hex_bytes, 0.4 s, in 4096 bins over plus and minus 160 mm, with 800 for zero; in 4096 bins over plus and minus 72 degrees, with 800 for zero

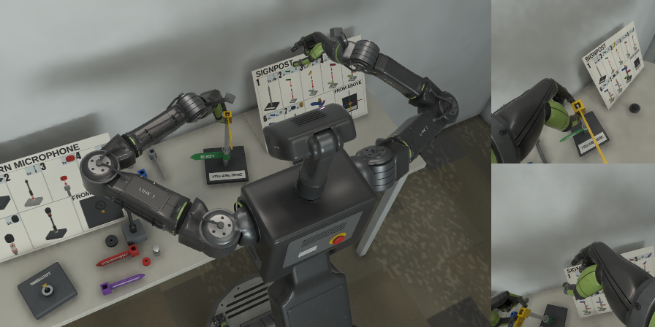R 203 1163 1158, -77 64 -2, -2 0 100, 27, tips 15 18 124, 15 76 126, 6 44 74, -10 40 66, -21 39 59. L 0 1313 1048, 40 91 3, 4 2 -100, 9, tips 15 -32 124, 15 -65 125, 7 -45 62, -10 -43 56, -22 -42 51. Base. Camera 1590, 4 83 56, 100 -5 0

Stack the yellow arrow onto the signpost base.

800800800800800800B7E8008008008008008008008008008008008008008008007DD801849800800800FFF800800800800800800800800800800800800800800800800800800
